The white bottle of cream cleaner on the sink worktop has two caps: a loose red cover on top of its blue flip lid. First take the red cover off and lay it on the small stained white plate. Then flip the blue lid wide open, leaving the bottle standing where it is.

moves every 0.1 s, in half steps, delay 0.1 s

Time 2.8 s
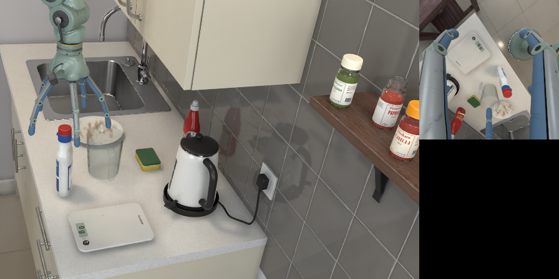C532 R437686551500600500460500592182t500400692i595469692m559581692r441581692l405469692e392587567

hold
R498504506500504500500t500506500i494502500m497495500r503495500l506502500
R496508512500512500500t500512500i489504500m493491500r507491500l511504500
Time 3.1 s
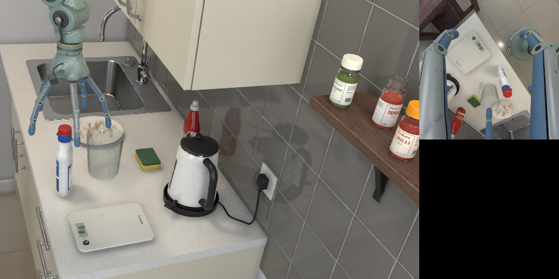C532 R437686551500600500460500592182t500400692i595469692m559581692r441581692l405469692e392587567

R493510522500520500500t500511500i489503500m493491500r507491500l511503500
R492512529500526500500t500508500i490503500m494491500r506491500l510503500
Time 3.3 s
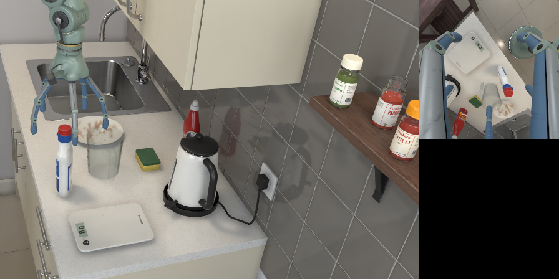C532 R437687553500600500463500593173t500407692i588471692m554575692r446575692l412471692e392587568

R491514534500530500500t500505500i490503500m494491500r506491500l510503500
R491514534500532500500t500505500i490503500m494491500r506491500l510503500
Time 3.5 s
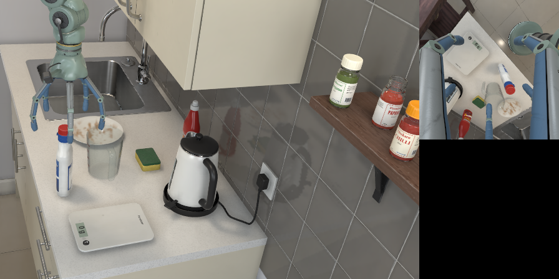C532 R436689557500600500475500597156t500415692i579474692m549568692r451568692l421474692e391587570

R490514535500532500500t500506500i490503500m494491500r506491500l510503500
R490514535500530500500t500508500i490503500m494491500r506491500l510503500
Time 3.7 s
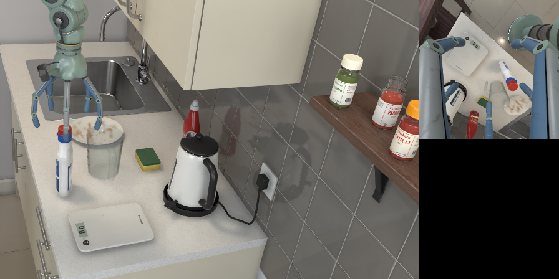C532 R435690559500600500484500599147t500417692i574476692m546563692r454563692l426476692e391587572

R493514535500530500500t500508500i490503500m494491500r506491500l510503500
R491514534503530500500t500509500i489503500m493491500r507491500l511503500
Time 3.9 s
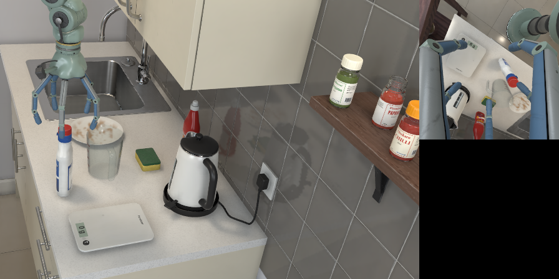C532 R434692564500600499498501600130t500424692i566479692m541556692r459556692l434479692e390587575

R490512535503530500500t500509500i489503500m493491500r507491500l511503500
R490512535500532500500t500509500i489504500m493491500r507491500l511504500
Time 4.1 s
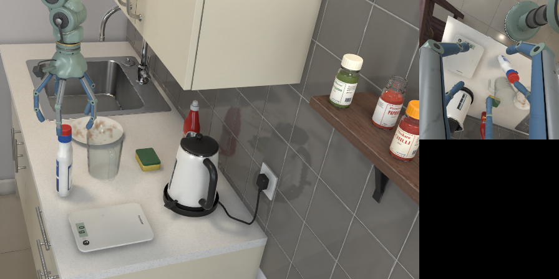C532 R433693567500600500506500600120t500428692i561480692m537551692r463551692l439480692e390587578

R491510537500532500500t500509500i489504500m493491500r507491500l511504500
R491510537500530500500t500509500i489504500m493490500r507490500l511504500
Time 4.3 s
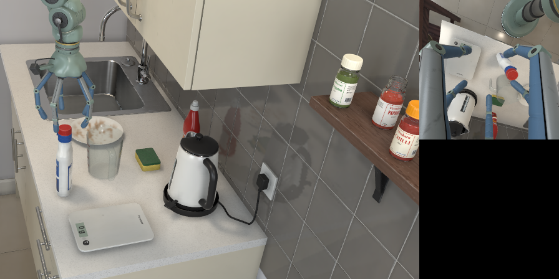C532 R432694571500600500521500598103t500436692i552483692m532544692r468544692l448483692e389587581

R490512535500530500500t500510500i489504500m493490500r507490500l511504500
R490512535502530501500t500510500i488504500m493490500r507490500l512504500
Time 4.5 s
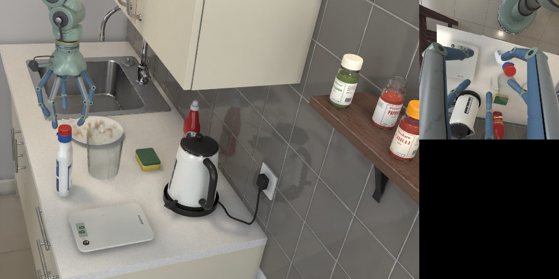C532 R431695575500600499532500595088t500442692i545485692m527538692r473538692l455485692e389587585

R490512535502530501500t500512500i495502500m497495500r503495500l505502500
R491514534500530500500t500512500i495502500m497496500r503496500l505502500
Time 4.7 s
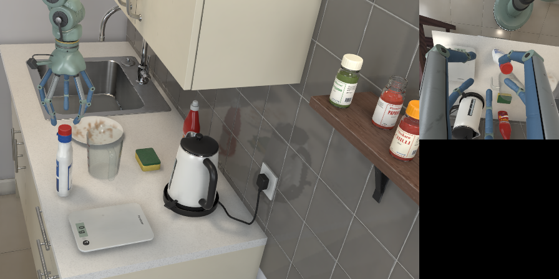C532 R430697579500600500542500591073t500449692i537488692m523532692r477532692l463488692e389587588

R491514534500530500500t500512500
R491516534500532500500t500506498i488504497m493491497r507491497l512504497
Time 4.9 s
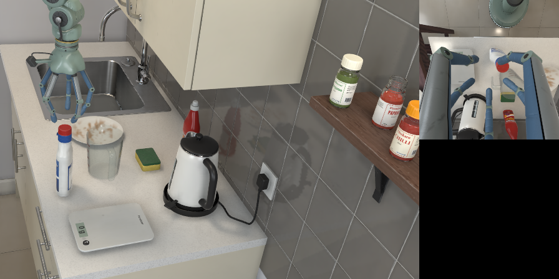C532 R429698583500600499552501585065t500458692i536488692m522530692r478530692l464488692e388587591

R489520533503532500500t500519495i472509491m483476491r517476491l528509491
R491522531503530500500t500501500i503499500m502502500r498502500l497499500
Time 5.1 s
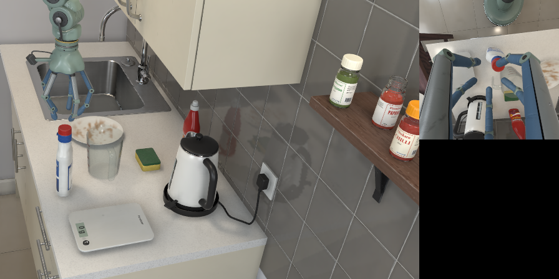C532 R428700586500600499562500578051t500463690i528491690m517524690r483524690l472491690e388588595

R493524525500528500500
R495524519500526500500
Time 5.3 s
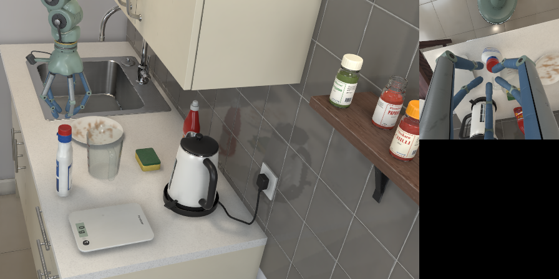C532 R427702589500600500568500573032t500472689i518494687m511515687r489515687l482494687e388589597

R496522512500520500500
R499518504500516500500
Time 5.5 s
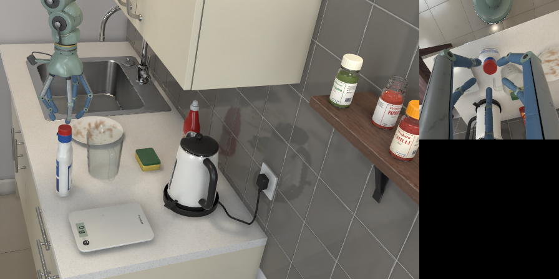C532 R426705591500600500576500564059t500464691i534489691m521529691r479529691l466489691e389591599

R502512501500510500500
hold
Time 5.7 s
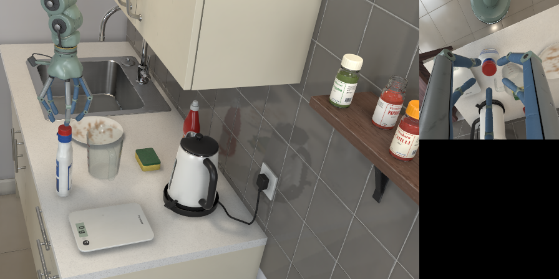C532 R426707591500600500580500560060t500464691i534489691m521529691r479529691l466489691e389592600

hold
R498504499
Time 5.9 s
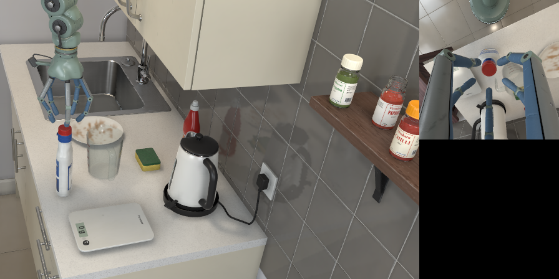C532 R426707592500600500580500560060t500464691i534489691m521529691r479529691l466489691e390592600

R498524499
R498542499
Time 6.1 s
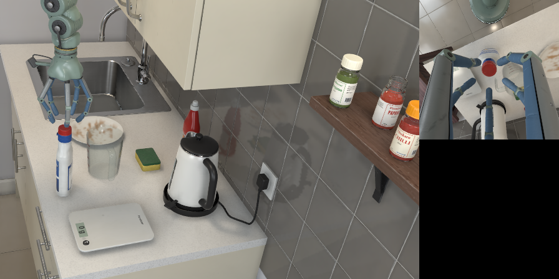C532 R426708591500600500580500560060t500464691i534489691m521529691r479529691l466489691e390592600

R498546499
R500536500
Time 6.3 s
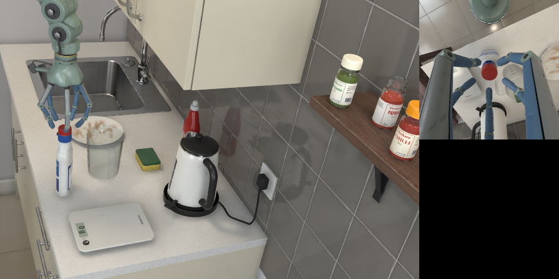C532 R426712591500600500580500560060t500464691i534489691m521529691r479529691l466489691e392595600

R500520500
hold
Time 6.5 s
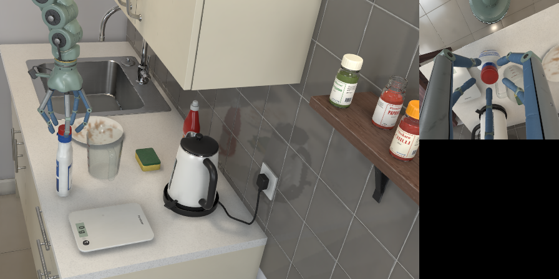C532 R426717591500600500580500560060t500464691i534489691m521529691r479529691l466489691e393597599

hold
R500500500
Rt500502500i498501500m499499500r501499500l502501500
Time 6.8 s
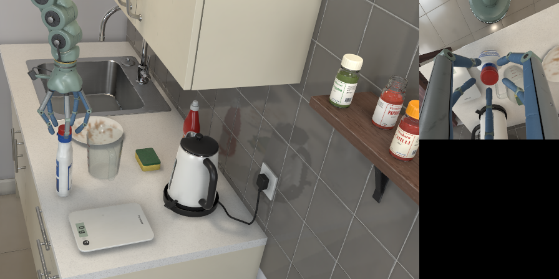C532 R426717591500600500580500560060t500464691i534489691m521529691r479529691l466489691e394598599

Rt500508500i493502500m496494500r504494500l507502500
Rt500511500i490503500m494491500r506491500l510503500
Rt500511500i490503500m494491500r506491500l510503500
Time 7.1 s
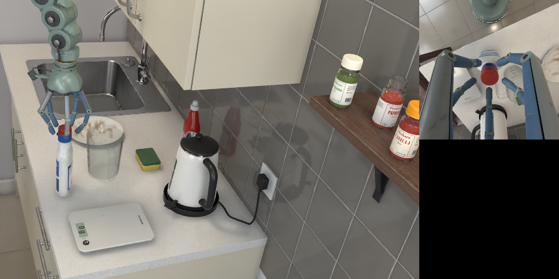C532 R426717591500600500580500560054t500467691i532490691m520527691r480527691l468490691e394598599

Rt500510500i490503500m494492500r506492500l510503500
Rt500503499i495502499m497496499r503496499l505502499
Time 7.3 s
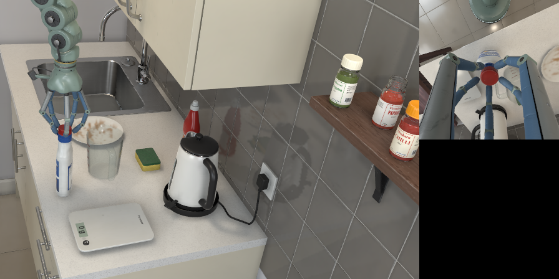C532 R426717591500600500580500560038t500475691i525492691m515521691r485521691l475492691e394598599

Rt500507497i491503496m494492496r506491496l509503496
Rt500509496i488504495m492489495r508489495l512504495
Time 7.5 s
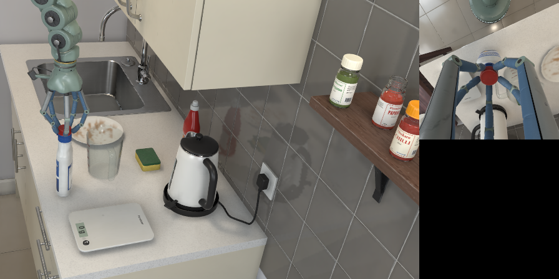C532 R426717591500600500580500560036t500476691i523493691m514519691r486520691l477493691e394598599

Ri489504496m493490496l511504496
Rt500508497r507490496
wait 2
R502482517e492492519
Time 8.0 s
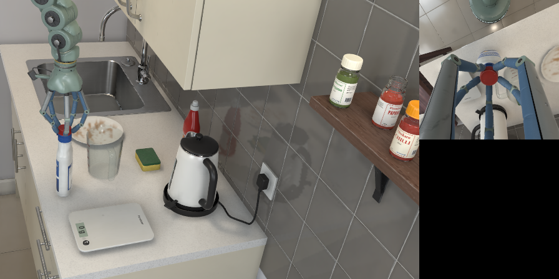C532 R426717591500600500580500560034t500477691i522493691m514519691r486519691l478493691e394598599

R505466539e484484536
R508470570500498500500e485490557
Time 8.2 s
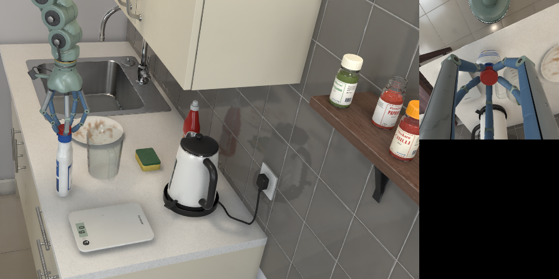C532 R426716592500600500580500560034t500477691i522493691m514519691r486519691l478493691e393597601

R511486596
R511502608502498501500
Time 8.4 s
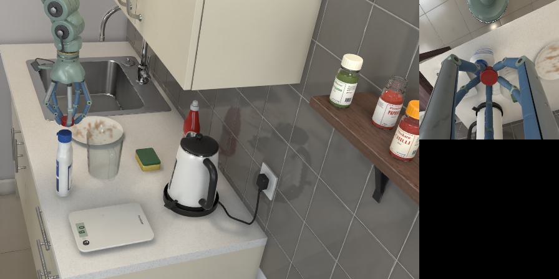C532 R427713597500600500580500560034t500477691i522493691m514519691r486519691l478493691e391596607

R511514611
R514522608
